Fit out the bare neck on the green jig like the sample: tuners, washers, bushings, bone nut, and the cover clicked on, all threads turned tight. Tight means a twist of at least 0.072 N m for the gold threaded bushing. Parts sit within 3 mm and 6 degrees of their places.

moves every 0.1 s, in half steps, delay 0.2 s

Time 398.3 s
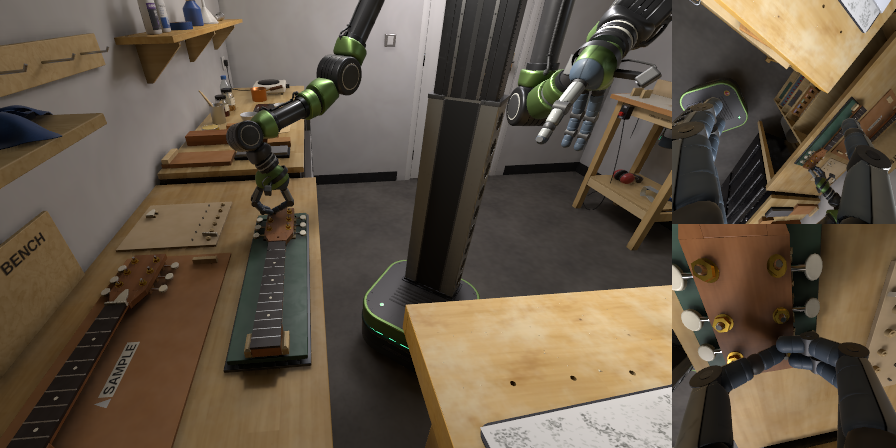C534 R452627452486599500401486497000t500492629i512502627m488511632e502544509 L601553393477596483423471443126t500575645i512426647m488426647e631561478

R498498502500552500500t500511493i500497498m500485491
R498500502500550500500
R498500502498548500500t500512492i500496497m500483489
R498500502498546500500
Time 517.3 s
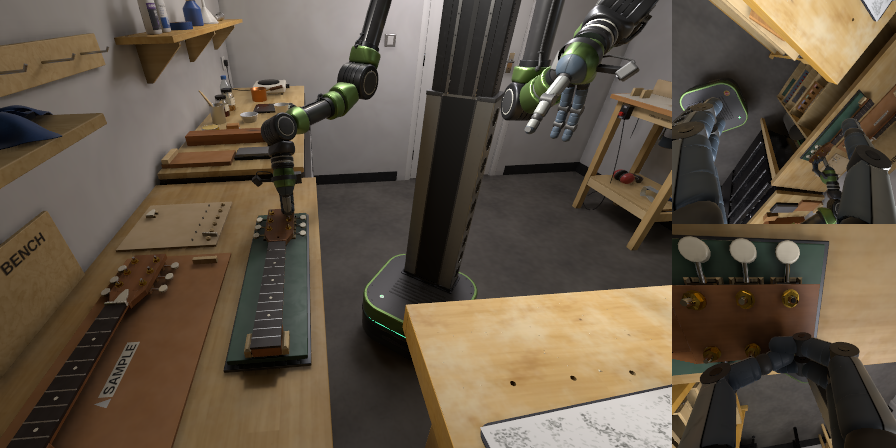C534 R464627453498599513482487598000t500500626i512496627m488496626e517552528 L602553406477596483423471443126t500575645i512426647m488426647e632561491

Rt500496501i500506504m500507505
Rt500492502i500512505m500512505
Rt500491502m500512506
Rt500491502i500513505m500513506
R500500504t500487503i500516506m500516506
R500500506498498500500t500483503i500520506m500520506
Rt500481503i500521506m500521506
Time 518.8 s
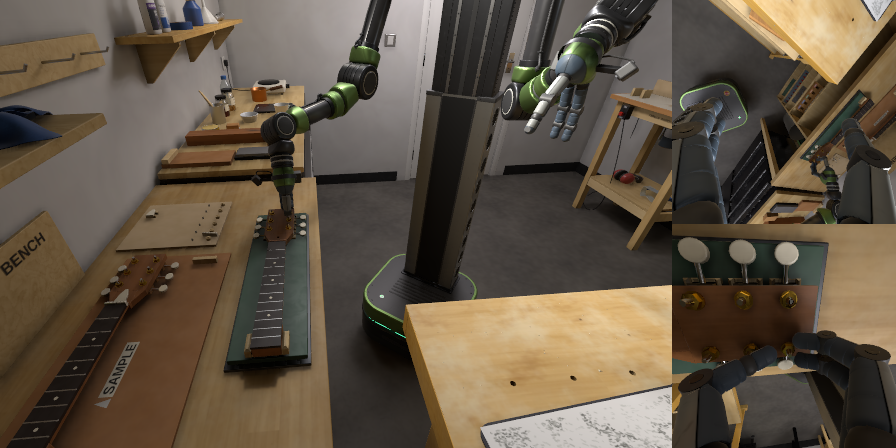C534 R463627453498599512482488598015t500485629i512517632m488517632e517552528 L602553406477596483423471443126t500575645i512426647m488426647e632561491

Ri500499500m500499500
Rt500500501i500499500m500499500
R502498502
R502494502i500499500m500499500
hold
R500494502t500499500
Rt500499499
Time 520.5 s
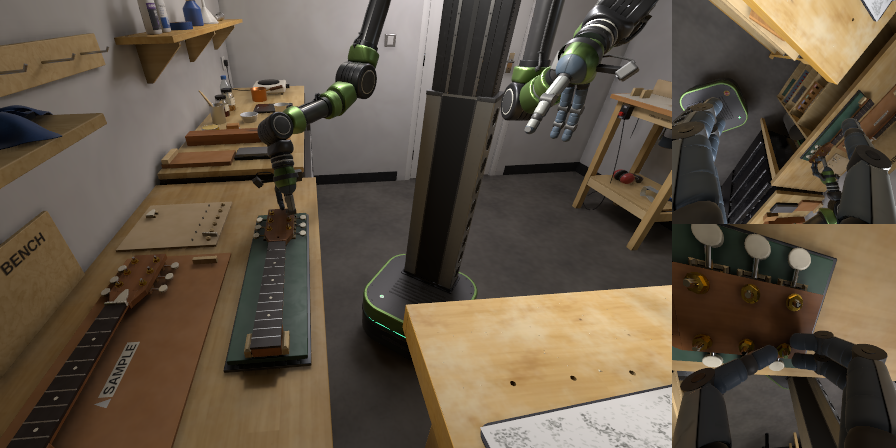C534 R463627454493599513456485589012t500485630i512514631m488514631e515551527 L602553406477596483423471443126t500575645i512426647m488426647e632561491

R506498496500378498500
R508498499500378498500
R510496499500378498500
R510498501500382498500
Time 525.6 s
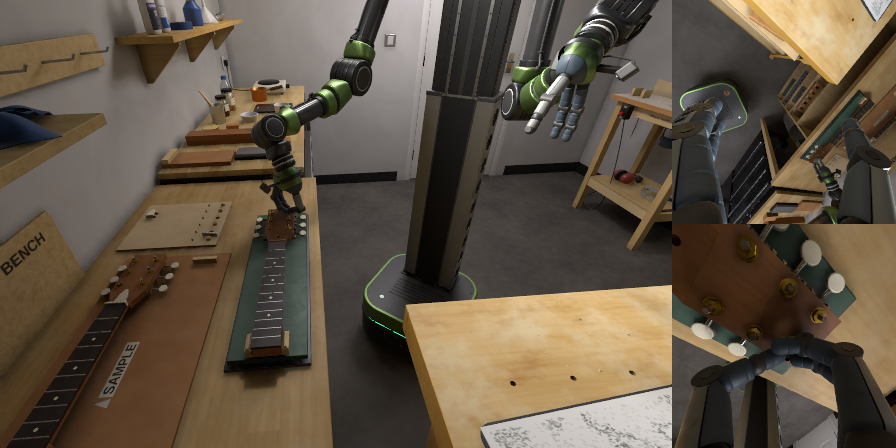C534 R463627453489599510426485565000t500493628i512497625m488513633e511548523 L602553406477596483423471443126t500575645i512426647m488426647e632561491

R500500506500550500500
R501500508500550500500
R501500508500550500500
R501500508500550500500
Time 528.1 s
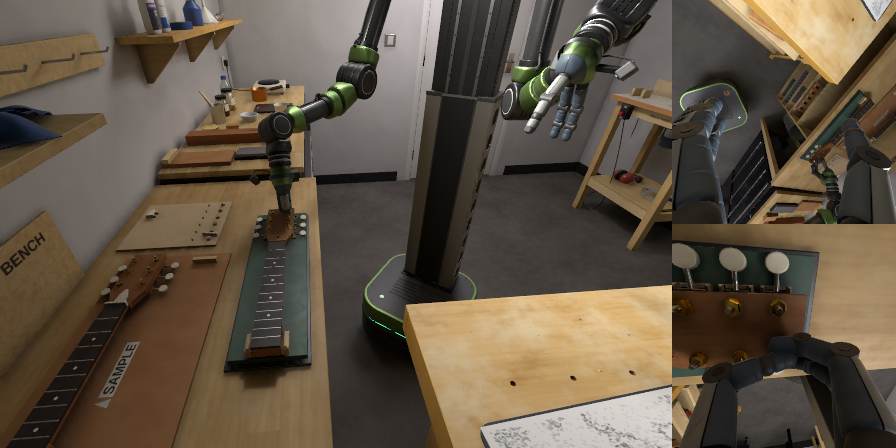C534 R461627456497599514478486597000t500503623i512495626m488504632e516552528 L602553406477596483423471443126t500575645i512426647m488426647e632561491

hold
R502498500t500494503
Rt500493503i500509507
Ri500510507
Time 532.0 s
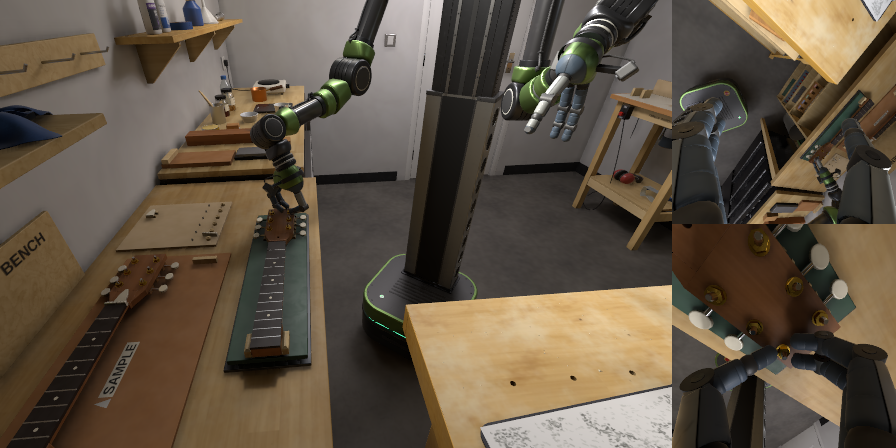C534 R463627453487599505409486539012t500485629i512514631m488514631e509546520 L602553406477596483423471443126t500575645i512426647m488426647e632561491

R506500502500442498500t500505500i500495500m500495500
R504500502500468500500t500505500i500495500m500495500
Rt500505500i500495500m500498500
Rt500505500i500495500m500500499
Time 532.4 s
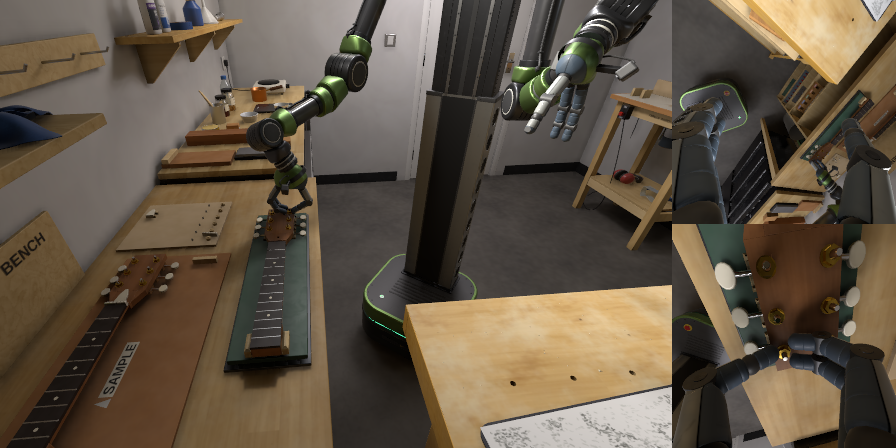C534 R464627453486599499401486495007t500488630i512512631m488511631e507543516 L602553406477596483423471443126t500575645i512426647m488426647e632561491

Rt500501500i500498500m500499499
Rt500502498i500499499m500496498
Rm500495497
Rt500503498i500499499m500494498
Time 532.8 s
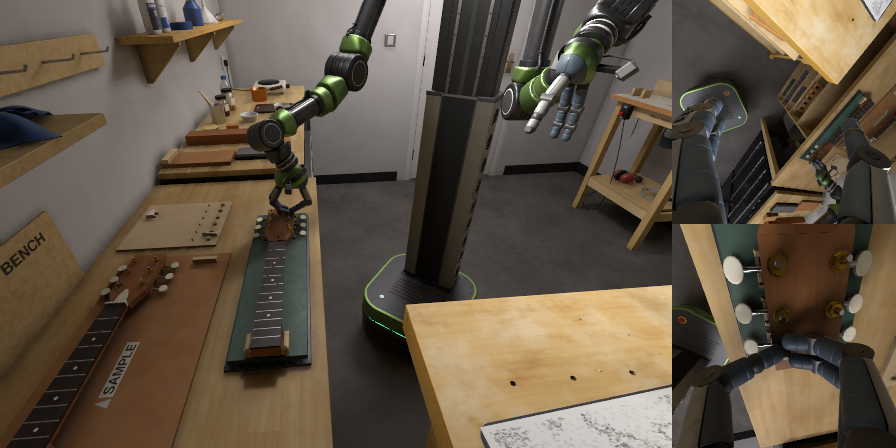C534 R465627453486599498402486489001t500491630i512507631m488512631e507543516 L602553406477596483423471443126t500575645i512426647m488426647e632561491

Rt500504498i500498499
Rm500493498
Rt500505497i500498499m500493497
hold
Rt500507496i500498499m500492496
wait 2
R502500502t500508495i500498499m500491495
R504500502500502500500m500490495
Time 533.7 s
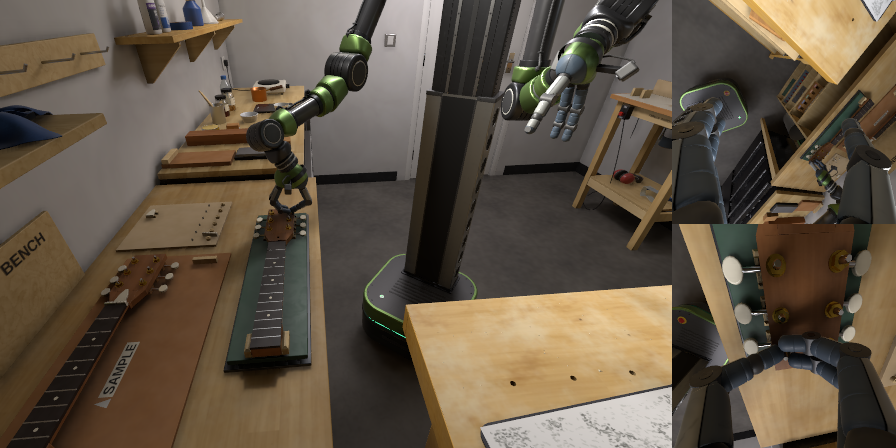C534 R465627453486599499402486490000t500491629i512503629m488511632e507543516 L602553406477596483423471443126t500575645i512426647m488426647e632561491

Rt500509494m500490494
R504500502500506500500i500498498m500489493
R502500502500522500500t500510494m500488493
R500500500500542500500i500498498
R498500500500556500500t500510494i500497499m500487493
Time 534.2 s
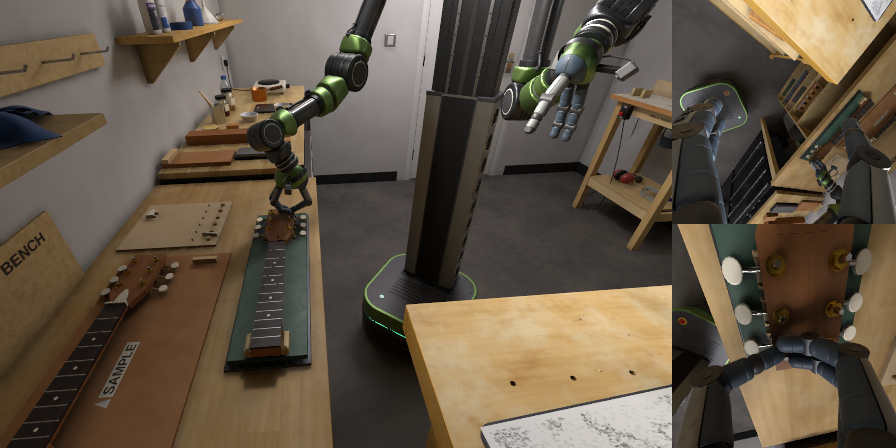C534 R465627453486599499401486492000t500492629i512502628m488512632e508543516 L602553406477596483423471443126t500575645i512426647m488426647e632561491

R498500502500560500500m500486492
R498500502498556500500
R498500502498552500500t500511493i500497498m500485491
R498500502498548500500
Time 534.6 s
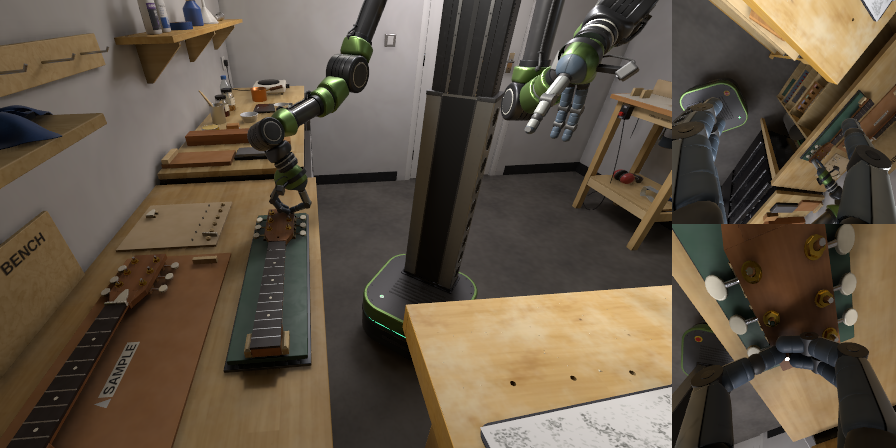C534 R464627453486599503403486519000t500493629i512501628m488512632e508545518 L602553406477596483423471443126t500575645i512426647m488426647e632561491

R498500502500548500500t500512492i500496497m500483489
R498500504500546500500
R498500502500546500500
R498500504498546500500t500513491i500495497m500481488
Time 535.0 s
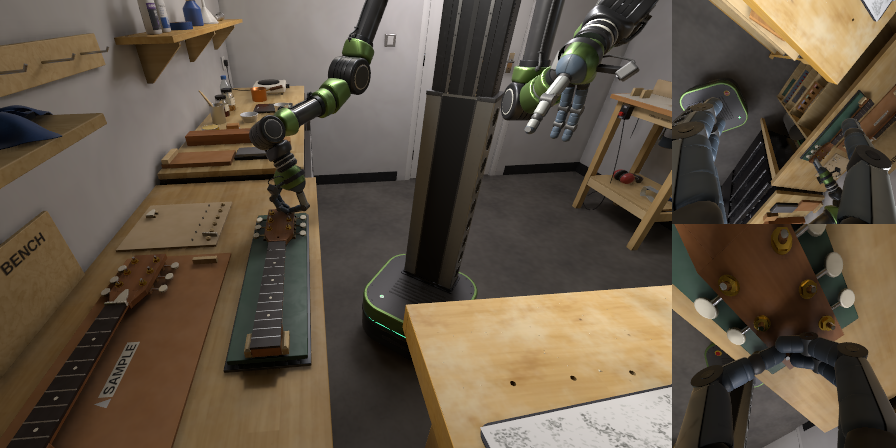C534 R464627453487599507411486544000t500492629i512501627m488513633e510547520 L602553406477596483423471443126t500575645i512426647m488426647e632561491

R498500504498546500500
R500500504498546500500t500514491m500480487
R500500504500544500500i500495496
R502500504500532500500t500514490i500494496m500479486
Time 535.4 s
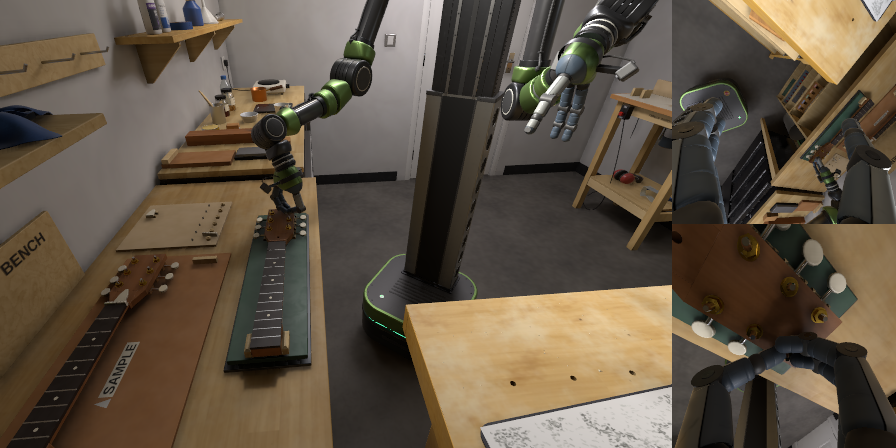C534 R463627453490599509425486565000t500493629i512500627m488513633e511548523 L602553406477596483423471443126t500575645i512426647m488426647e632561491

Rt500514490
R504500504500508500500m500478485
hold
Rt500515489i500493495m500477484
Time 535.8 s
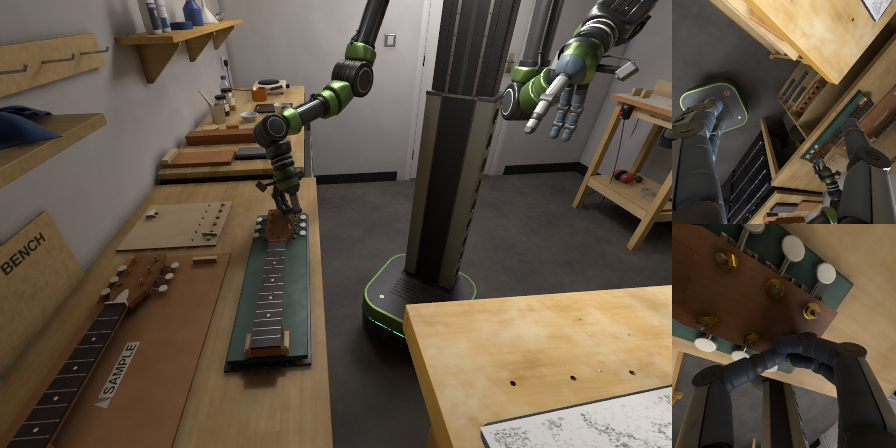C534 R463627453491599511438486577000t500493628i512500627m488513633e513549524 L602553406477596483423471443126t500575645i512426647m488426647e632561491

hold
R504500504500508500500
R504500506500522500500t500516488i500492494m500476483
R504500506500534500500
R504500506500540500500
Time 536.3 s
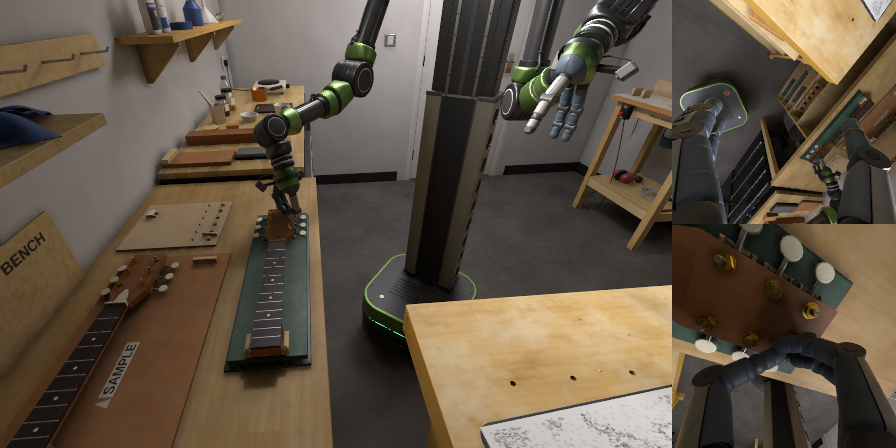C534 R463627453491599511439486578000t500493628i512500627m488513633e513549524 L602553406477596483423471443126t500575645i512426647m488426647e632561491

R504500506500542500500t500517487i500492494m500475481
R502500506500544500500
R502500506500544500500t500518486i500491493
R502500506500544500500
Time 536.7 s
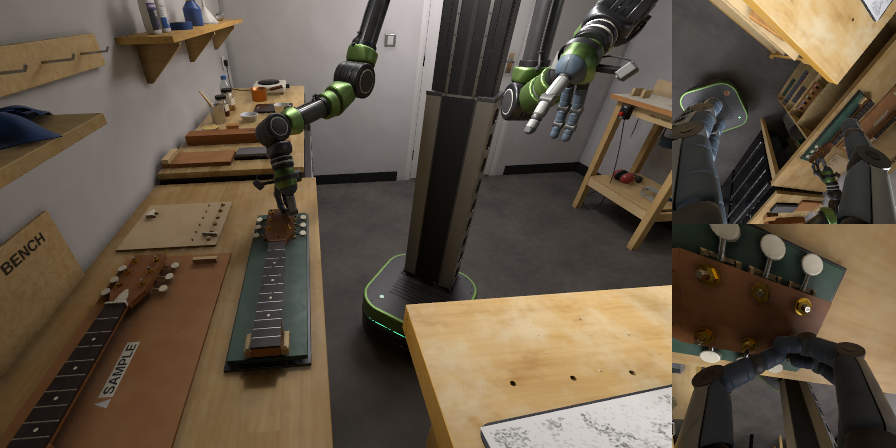C534 R463627453494599512455486588000t500493628i512499627m488513633e514551526 L602553406477596483423471443126t500575645i512426647m488426647e632561491

R502500506500536500500t500519485m500474480
R502500504500524500500
Rt500520485i500490492m500473479
hold
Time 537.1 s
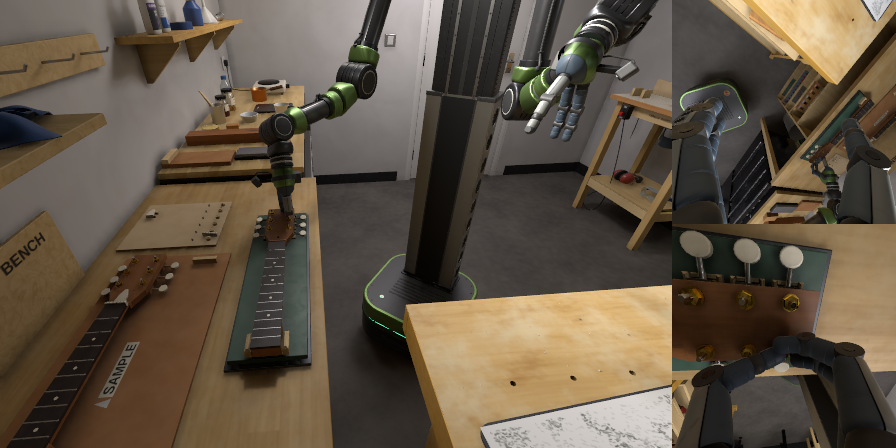C534 R463627454497599513478486597000t500493629i512499627m488513633e516552528 L602553406477596483423471443126t500575645i512426647m488426647e632561491

Rt500521484m500472478
hold
Rt500517488i500492494m500477484
Rt500506497i500497498m500491496
Rt500499500i500501500m500501500
Rt500498500i500502500m500502500
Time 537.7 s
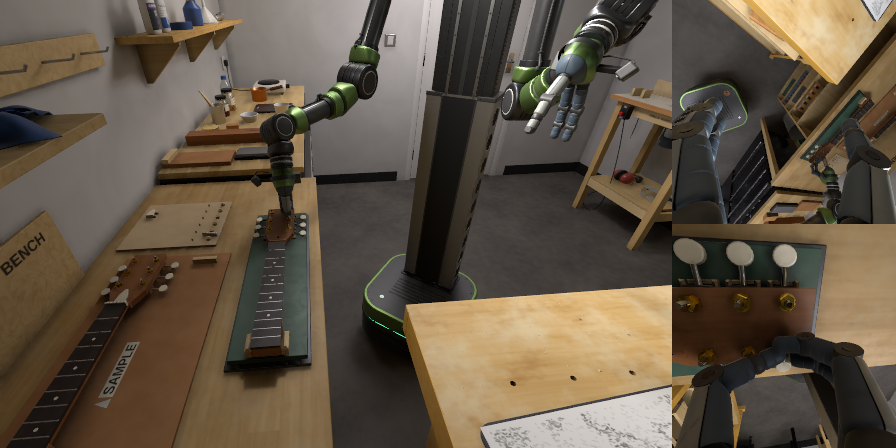C534 R463627454497599514481486597000t500493629i512498627m488513633e516552528 L602553406477596483423471443126t500575645i512426647m488426647e632561491

Rt500496500i500503500m500504500
Rt500494500i500510500m500506499
Rt500494501i500511502m500502499
Ri500510503m500498499
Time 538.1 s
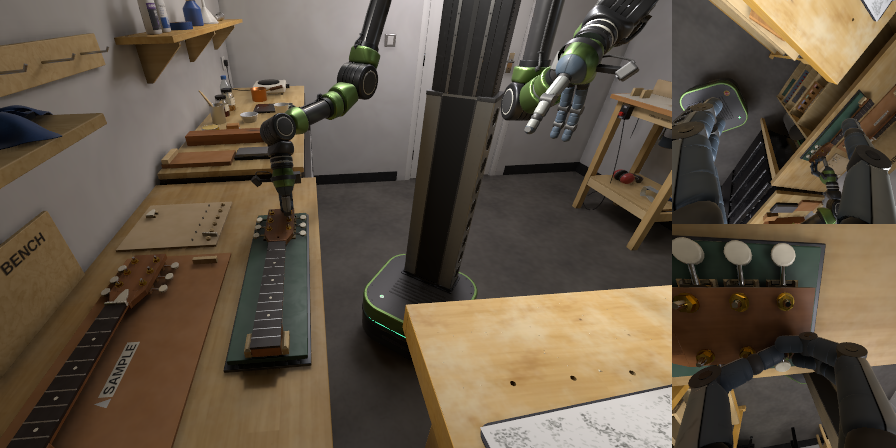C534 R463627454498599514481486597001t500490629i512501627m488516633e516552528 L602553406477596483423471443126t500575645i512426647m488426647e632561491

R502496502500498500500t500496501i500506502m500497499
R502480500500486498500m500497499
R500460500500468496500t500497501i500502501
R498438498499444492500
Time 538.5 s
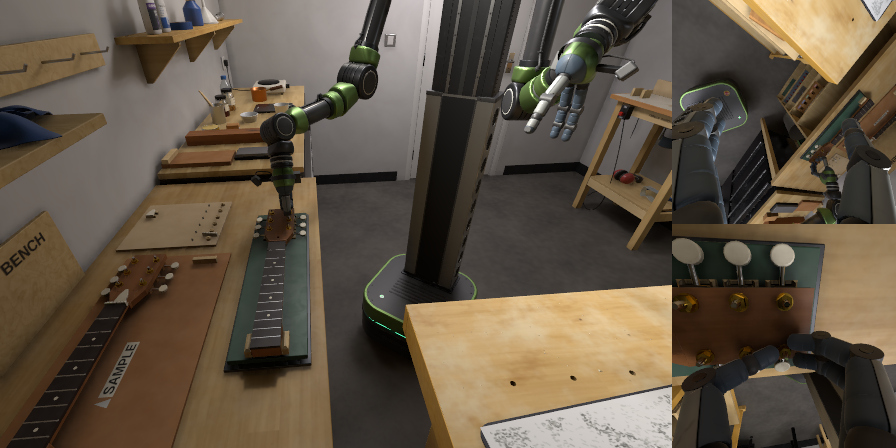C534 R463627454498599514481486597011t500486629i512512630m488515632e516552528 L602553406477596483423471443126t500575645i512426647m488426647e632561491

R498430500499426490500t500501500
R498438500499412488500t500501500
R496454500499406488500
R496470500497404492500
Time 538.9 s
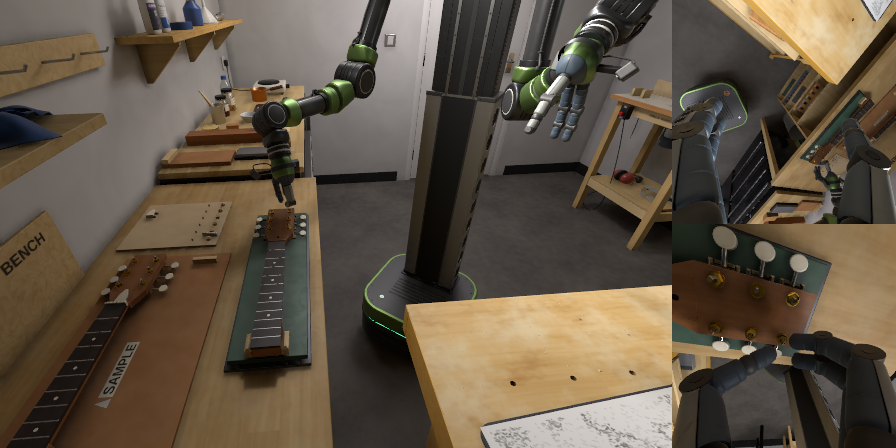C534 R463617454497599512447488584012t500485630i512513631m488514631e513550526 L602553406477596483423471443126t500575645i512426647m488426647e632561491

R496478502492404498500
R498482502483408509500
R500484504475412520500
R502486506470414530500
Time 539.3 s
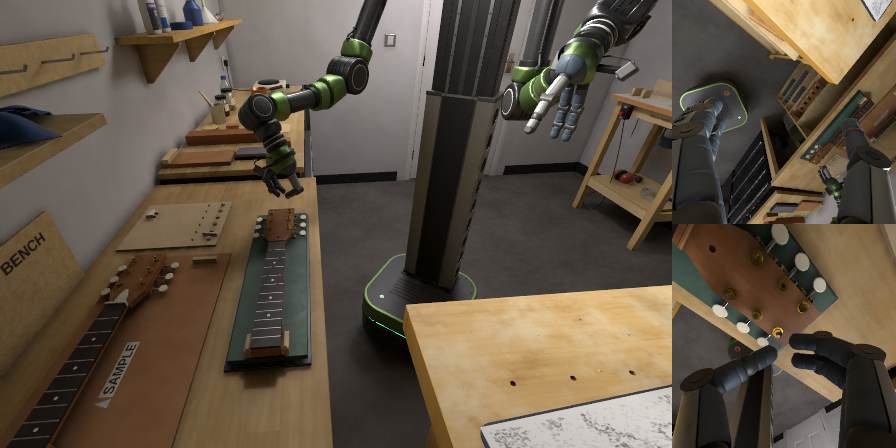C534 R462613454494600506412491547012t500485630i512513631m488514631e508546522 L602553406477596483423471443126t500575645i512426647m488426647e632561491

R502486506470416538500
R502488506475416541500
R500488504483414543500
R498488502493414542500
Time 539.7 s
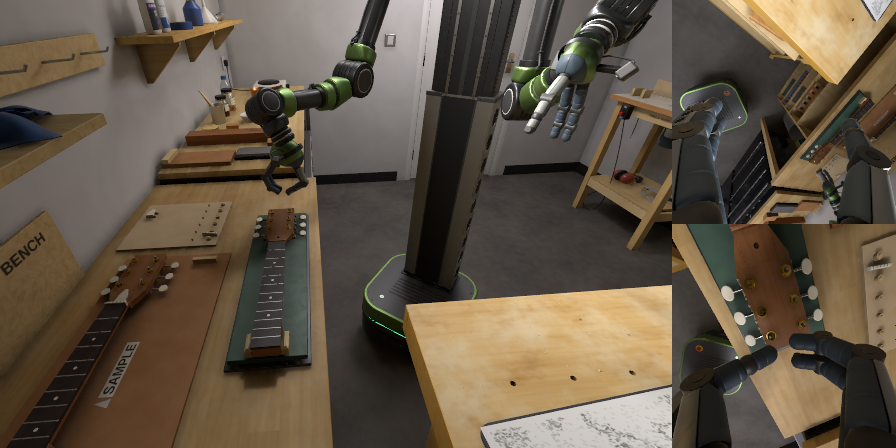C534 R461611454478596484403478505012t500485630i512514631m488514631e515551528 L602553406477596483423471443126t500575645i512426647m488426647e632561491

R496486502503412540500
R496486500514412537500
R496484500520412535500
R496484500524412534500
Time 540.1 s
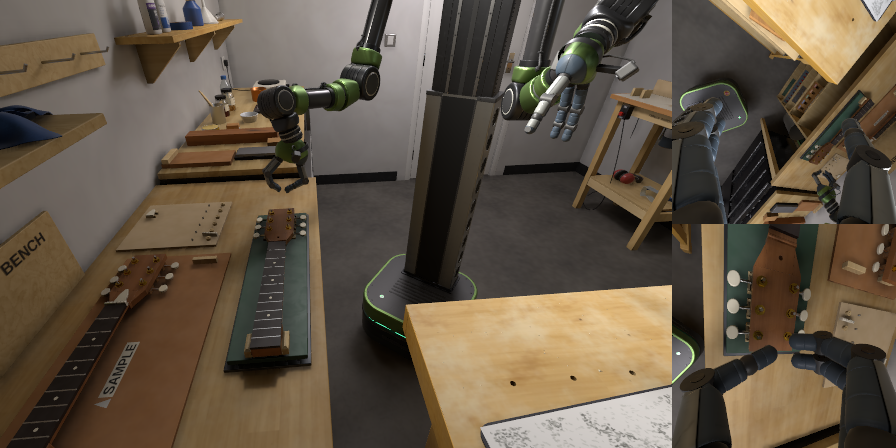C534 R461610453469590470415460466012t500485630i512514631m488514631e518553530 L602553406477596483423471443126t500575645i512426647m488426647e632561491

R496482500528412534500
R494482502530412534500
R494482502530412532500
R494482502532414530500
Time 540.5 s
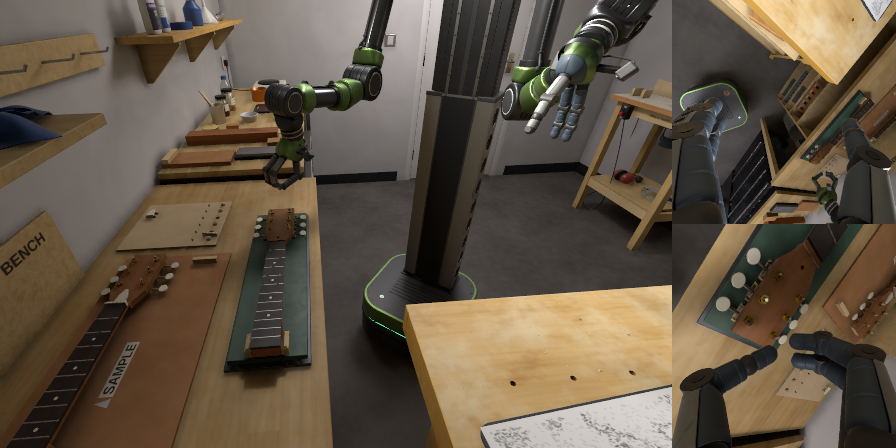C534 R459607453467588466455454423012t500485630i512514631m488514631e521553528 L602553406477596483423471443126t500575645i512426647m488426647e632561491

R494480500537414524500
R492480499541414519500
R492478498546416509500
R492480498548416501500
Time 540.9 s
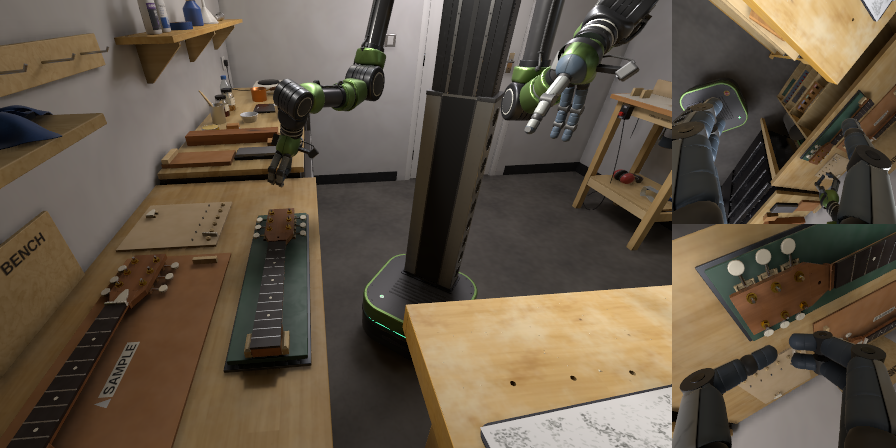C534 R458604453471590468503467406012t500485630i512514631m488514631e522553527 L602553406477596483423471443126t500575645i512426647m488426647e632561491

R492482498548418497500
R494486500544414497500
R496492500536412498500
R498494502530408498500
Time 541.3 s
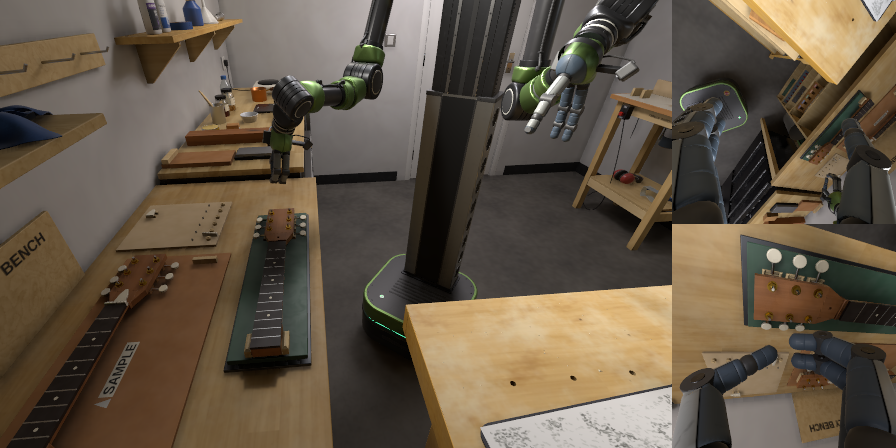C534 R457602452483597481546491412012t500485630i512514631m488514631e520550521 L602553406477596483423471443126t500575645i512426647m488426647e632561491

R498494502526406498500
R498494502524406496500
R496494502524408494500
R496494502521420491500
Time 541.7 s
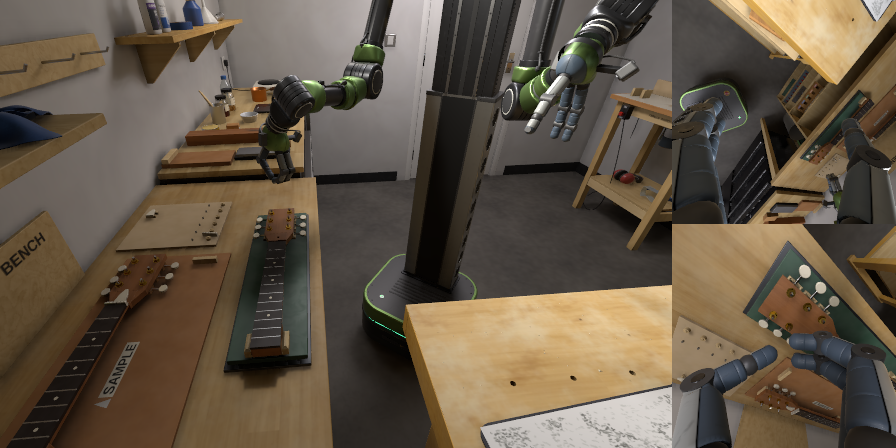C534 R457601452491599489580501440012t500485630i512514631m488514631e520551522 L602553406477596483423471443126t500575645i512426647m488426647e632561491

R496492502514434493500
R498494502510454495500
R498494502506470496500
R500494502
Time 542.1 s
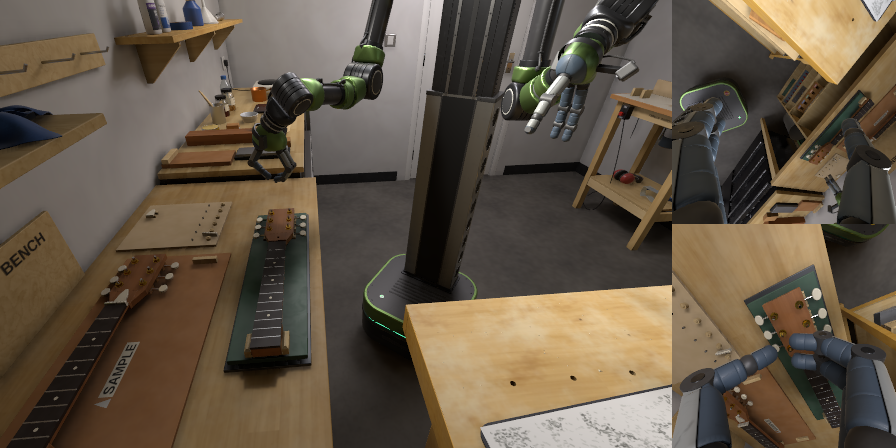C534 R456600452498600498598501482012t500485630i512514631m488514631e520551523 L602553406477596483423471443126t500575645i512426647m488426647e632561491

R500494502502492498500
hold
hold
hold
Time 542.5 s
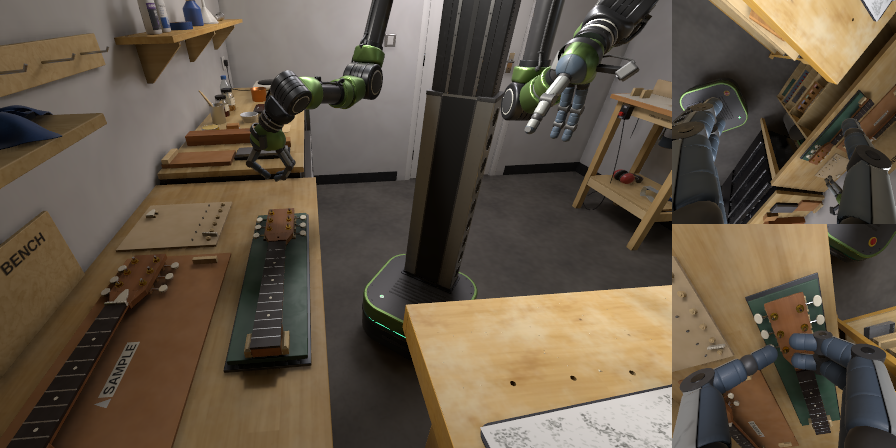C534 R456599452500600500599500489012t500485630i512514631m488514631e520551523 L602553406477596483423471443126t500575645i512426647m488426647e632561491

hold
B503498500
B510491500
B521481500
B532472500
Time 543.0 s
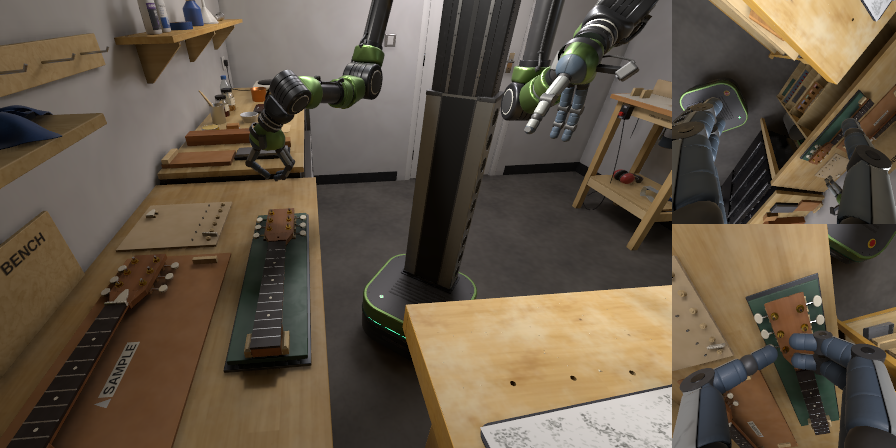C534 R455599452499600500599501489012t500485630i512514631m488514631e518551523 L601553406476596483423471443126t500575645i512426647m488426647e631561491

B541465500
B545460499
B547458499
B545461500
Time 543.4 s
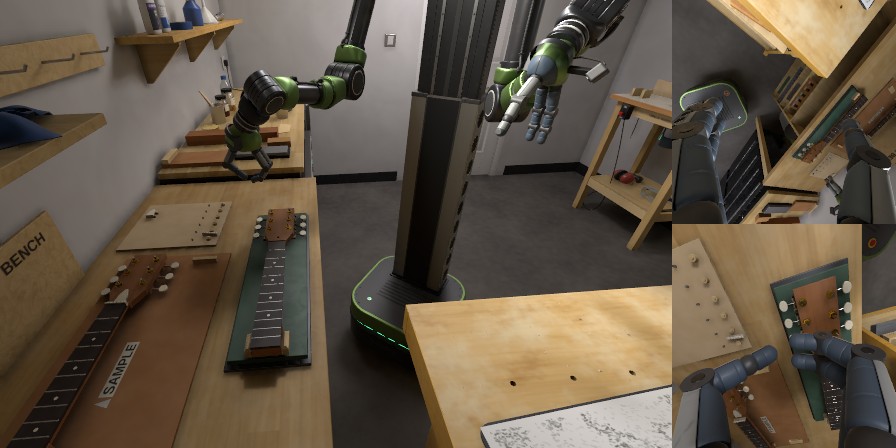C534 R438599448500600500599500489012t500485630i512514631m488514631e504551519 L584553402476596483423471443126t500575645i512426647m488426647e617561487

B539466500
B531473500
B521481500
R510494503 B510491500
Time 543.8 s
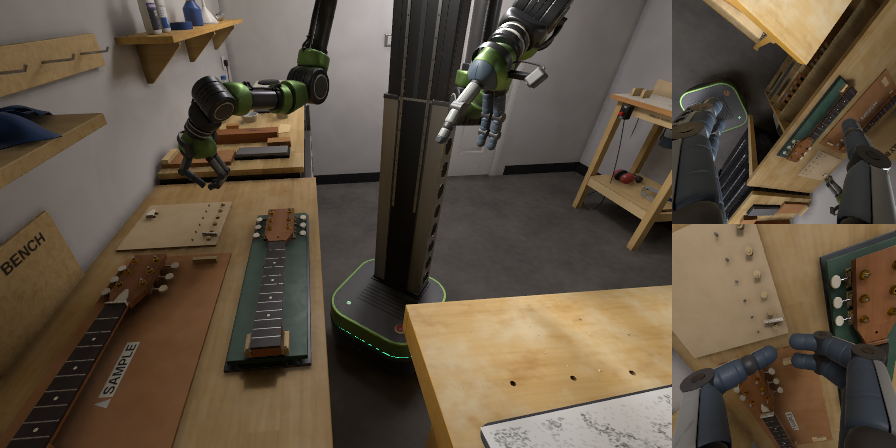C534 R411600442500600500599500489012t500485630i512514631m488514631e476551513 L557553395477596483423472443126t500575645i512426647m488426647e589561481

hold
hold
hold
hold
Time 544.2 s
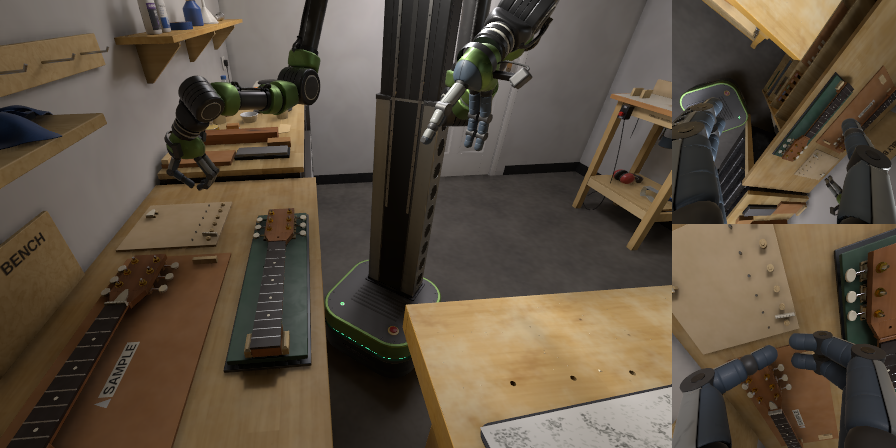C534 R409600441500600500599500489012t500485630i512514631m488514631e473551512 L554553395477596483423471443126t500575645i512426647m488426647e585561480

hold
hold
hold
hold
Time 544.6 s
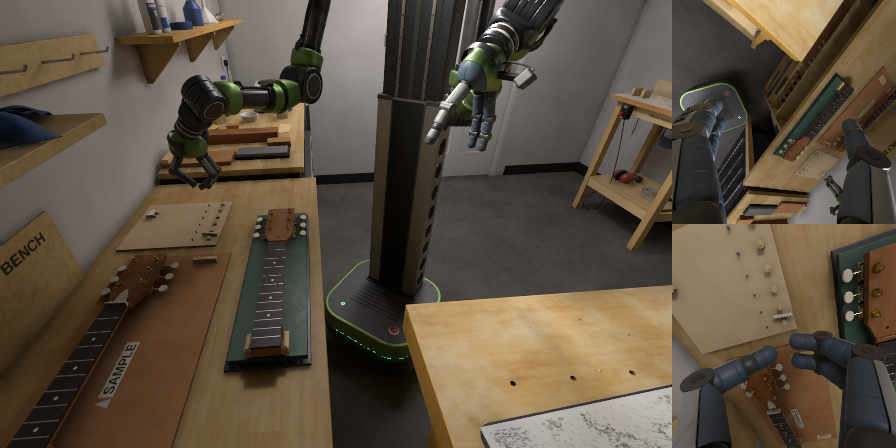C534 R409600441500600500599500489012t500485630i512514631m488514631e473551512 L555553394477596483423471443126t500575645i512426647m488426647e585561480

hold
hold
hold
hold
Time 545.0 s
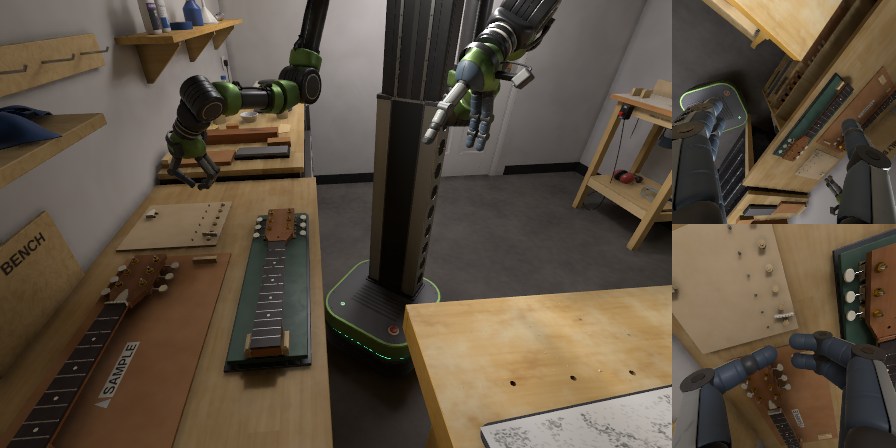C534 R409599441500600500599500489012t500485630i512514631m488514631e473551512 L555553395476596483423471443126t500575645i512426647m488426647e585561480

hold
R500502502 L500502502
R502514502e498514498 L502514504e500514498
R502530504e498532498 L502530504e500532498
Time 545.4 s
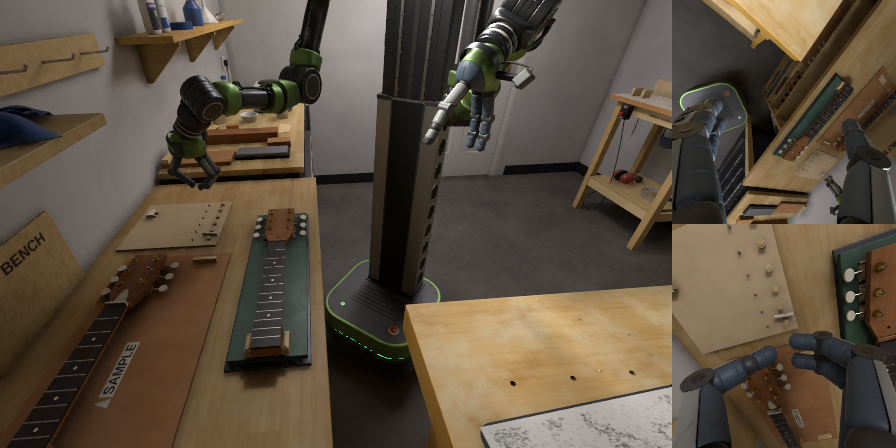C534 R409600441500600500599500489012t500485630i512514631m488514631e473551512 L555553395477596483423471443126t500575645i512426647m488426647e585561480

R502548504e498548498 L502548504e500548500
R500558502e498554498 L500558502e500556500
R500558502e498556498 L500558500e500558498
R500546502e498550498 L500546500e500552494
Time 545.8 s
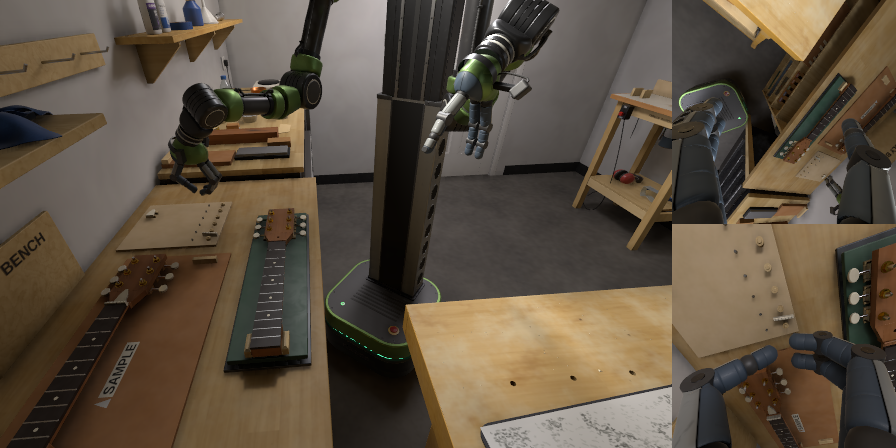C534 R409605441500600500599500489012t500485630i512514631m488514631e473555512 L555558395477596483423471443126t500575645i512426647m488426647e585564480

L502526502
R502510502
hold
hold
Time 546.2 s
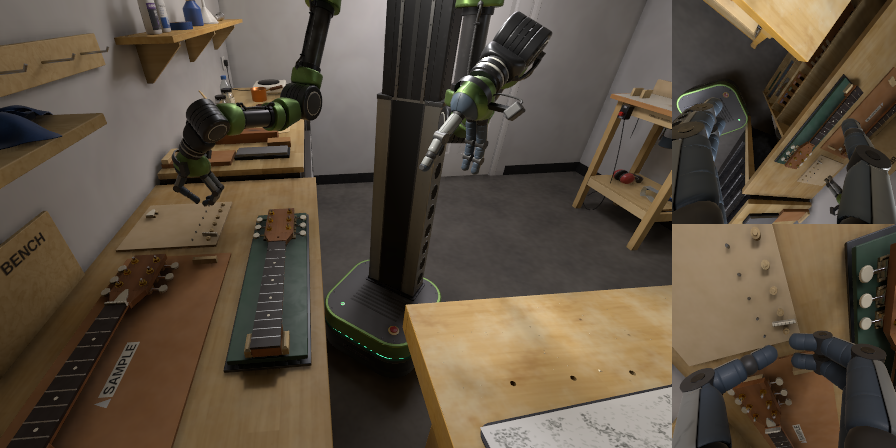C534 R409612441500600500599500489012t500485630i512514631m488514631e473563512 L555565395477596483423471443126t500575645i512426647m488426647e585573480

hold
L500500502
hold
Rt500497503i500503503m500503502
Rt500483513i500517513m500516512
Rt500461518i500539518m500538518
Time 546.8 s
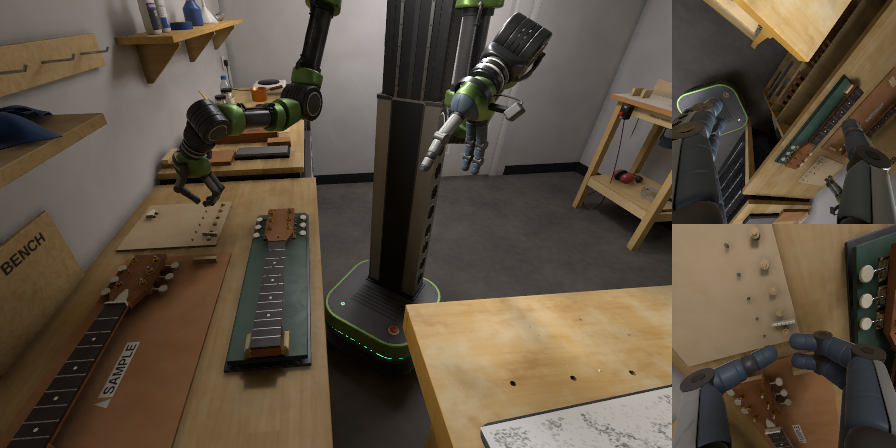C534 R409612441500600500599500489012t500485630i512514631m488514631e473563512 L555565395477596483423471443126t500575645i512426647m488426647e585573480

Rt500449512i500551512m500551512
hold
Rt500476497i500524497m500524497
hold
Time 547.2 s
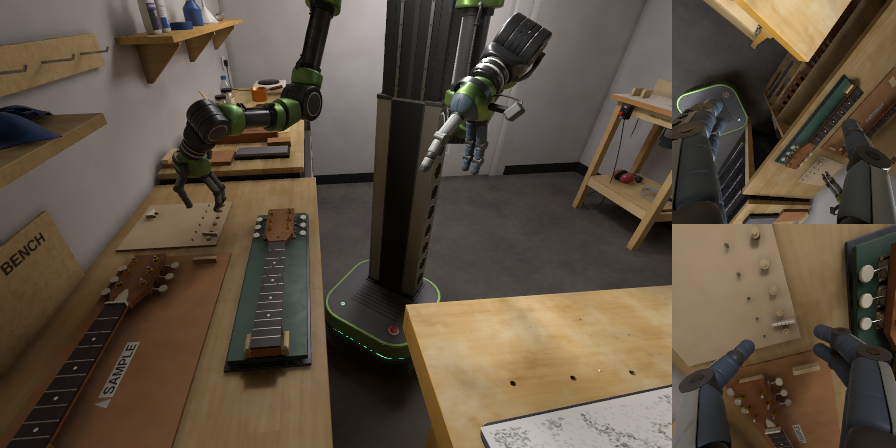C534 R409612441500600500599500489101t500440648i512558650m488558649e473563512 L555565395477596483423471443126t500575645i512426647m488426647e585573480

hold
R500496502t500499500i500500499m500501500
R500486502500492500500t500509500i500491500m500490500
R500476502500484500500t500512500i500488500m500488500
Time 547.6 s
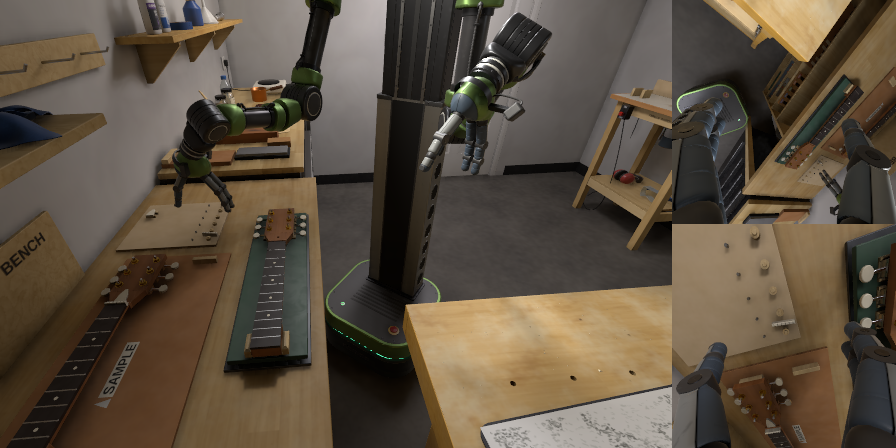C534 R409612441500600500599500489126t500425645i512573647m488573647e473563512 L555565395477596483423471443126t500575645i512426647m488426647e585573480

R500488502500466500500t500511500i500488500m500489500
R498512504498452500500t500510500i500489500m500489500
R498556504498458500500t500511500i500489500m500489500
R498590504t500510500i500489500m500489500
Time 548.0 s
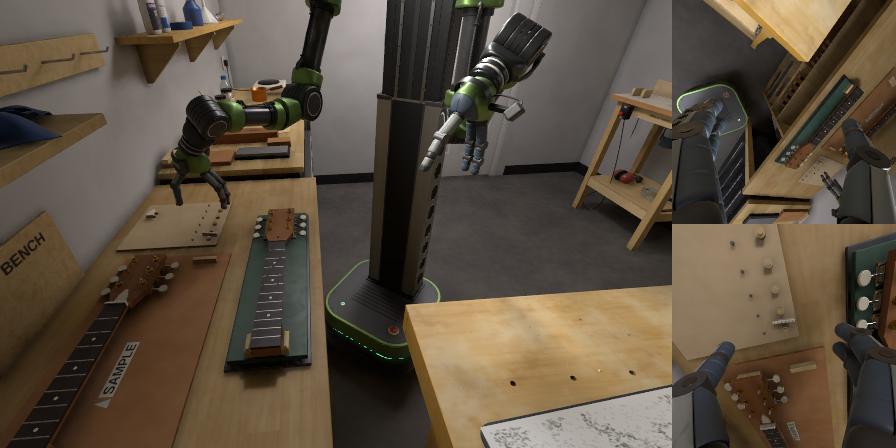C534 R409610441500600500600500499106t500437646i512560647m488560647e473564513 L555565395477596483423471443126t500575645i512426647m488426647e585573480

R500598502500488500500t500510500i500489500m500489500
R502586502t500510500i500488500m500489500
R502560502t500511500i500488500m500489500
R502538502t500511500i500488500m500488500
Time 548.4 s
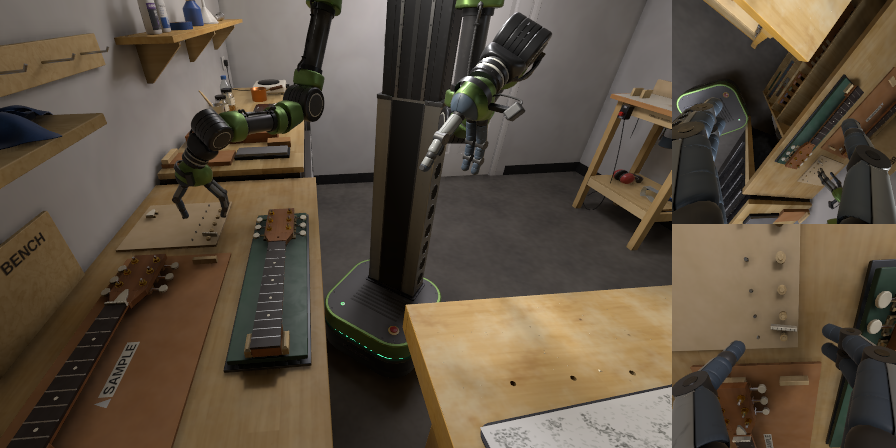C534 R408621441500600500599500514082t500448646i512548647m488548647e474565515 L555565395477596483423471443126t500575645i512426647m488426647e585573480

R502520502t500511500i500495500m500495500
Rt500505500i500495500m500495500
Rt500505500m500496500
R500500502t500503499i500496499m500496499
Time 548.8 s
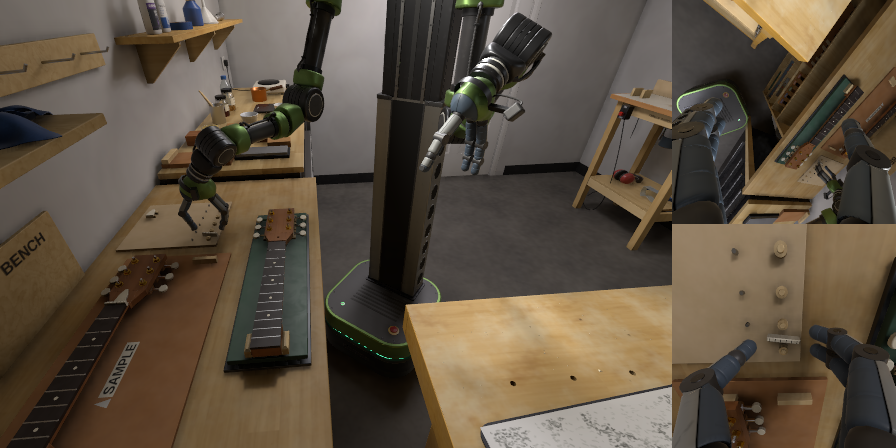C534 R409629441500600500599500515055t500463646i512535647m488536647e474565515 L555565395477596483423471443126t500575645i512426647m488426647e585573480

R500500502i500499500m500498500
hold
hold
hold
R500506502
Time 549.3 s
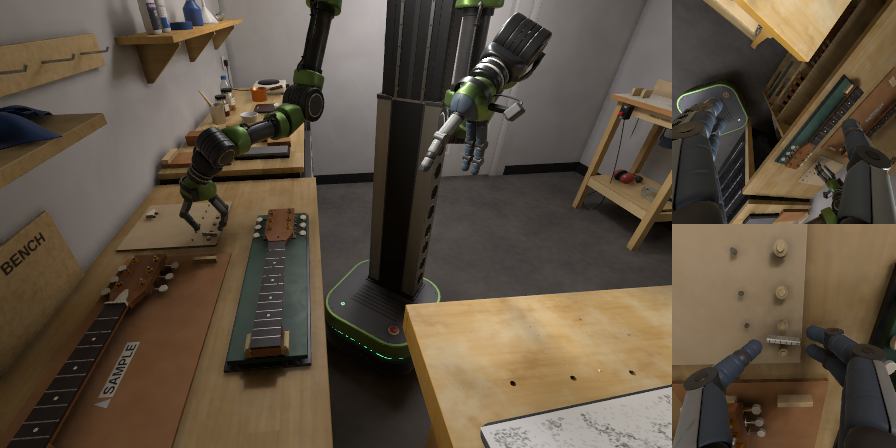C534 R408629441500600500599500515048t500467645i512532647m488532647e474565515 L555565395477596483423471443126t500575645i512426647m488426647e585573480

R500512502498502500500
R500520502
R500520502
R500518502
R500514502
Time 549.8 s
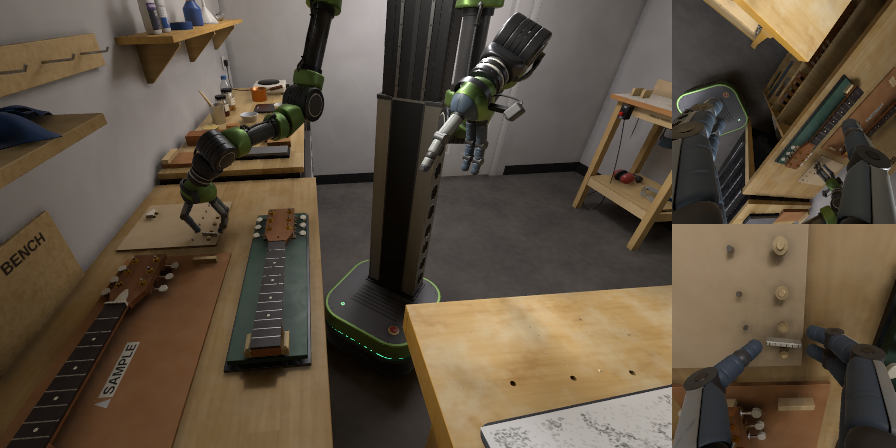C534 R408632441500600500599500514048t500467645i512532647m488532647e474565515 L555565395477596483423471443126t500575645i512426647m488426647e585573480

hold
hold
hold
Rt500504501i500496500m500495500
